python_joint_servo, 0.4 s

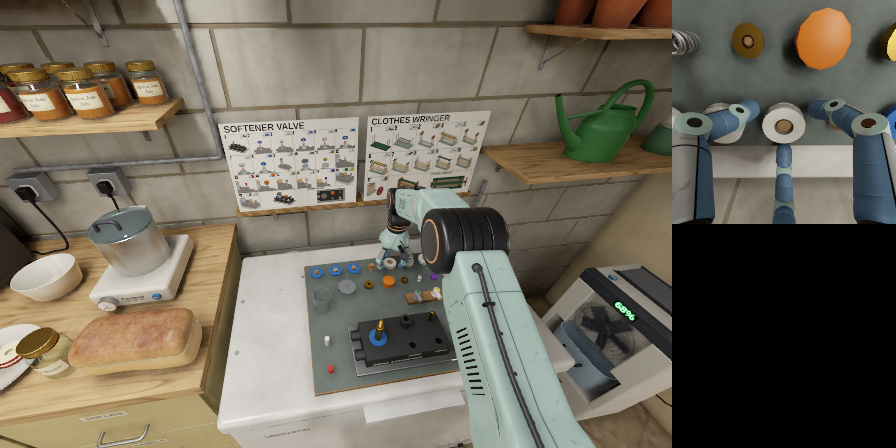R joints 7 56 57 1 60 -67, 643 -79 34, 0 0 -100, 50 87 0, 55, tips 0 -36 147, 31 18 147, -31 18 146. Torso joints 291. Base. Camera 56 197 704, 77 -12 -63, -15 -99 0
arm.servo_j([0.119, 0.978, 0.999, 0.019, 1.046, -1.177])
arm.gripper.move(0.055)
arm.move_thumb(0.000, -0.036, 0.147)
arm.move_index(0.031, 0.018, 0.147)
arm.move_middle(-0.031, 0.018, 0.146)
torso.move(0.291)
base.move(0.000, 0.000, 0.000)

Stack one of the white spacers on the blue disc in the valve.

arm.gripper.move(0.040)
arm.move_thumb(0.000, -0.027, 0.147)
arm.move_index(0.022, 0.013, 0.147)
arm.move_middle(-0.024, 0.014, 0.146)
